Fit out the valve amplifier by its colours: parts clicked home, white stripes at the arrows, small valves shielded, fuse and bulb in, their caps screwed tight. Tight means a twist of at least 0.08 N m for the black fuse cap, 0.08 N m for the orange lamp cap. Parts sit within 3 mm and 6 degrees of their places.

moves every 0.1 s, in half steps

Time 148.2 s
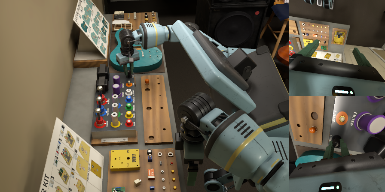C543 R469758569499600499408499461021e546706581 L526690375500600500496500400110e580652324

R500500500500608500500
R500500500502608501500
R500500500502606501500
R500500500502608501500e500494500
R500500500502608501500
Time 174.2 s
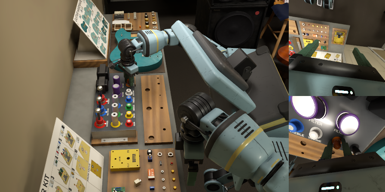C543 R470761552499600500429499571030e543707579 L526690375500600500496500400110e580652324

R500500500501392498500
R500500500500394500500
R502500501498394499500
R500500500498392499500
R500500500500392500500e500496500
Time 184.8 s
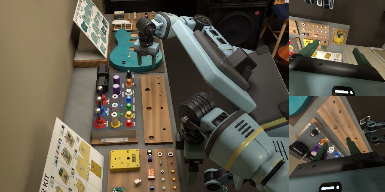C543 R495734554500600501594500466060e562700588 L526690375500600500496500400110e580652324

R526494501498488499500
R509498501
hold
R500500500501500498500
hold
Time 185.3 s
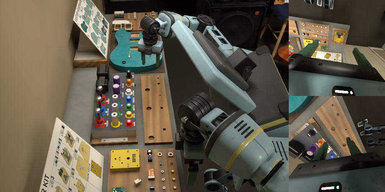C543 R499733554500600500596500472060e564700589 L526690375500600500496500400110e580652324

hold
hold
hold
hold
hold
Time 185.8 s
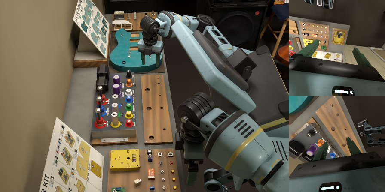C543 R499733554501600501596500472060e564700589 L526690375500600500496500400110e580652324

hold
hold
hold
hold
hold
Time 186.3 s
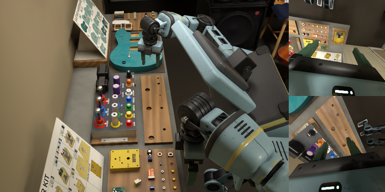C543 R499733554501600501596500472060e564700589 L526690375500600500496500400110e580652324

done
